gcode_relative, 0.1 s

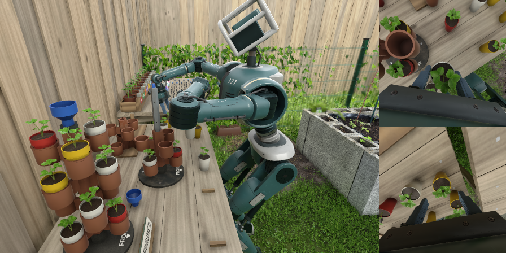R 432 -386 128, -25 6 -97, -26 -97 0, 74. L 302 16 194, 22 -23 -95, -72 -70 0, 55. Base. Camera 341 955 611, -4 -91 -41, -100 5 -2

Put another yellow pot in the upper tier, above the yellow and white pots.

T2 G91 G1 X5.2 Y15.1 Z14.8 A0.0 B0.0 C0.0 S51.5
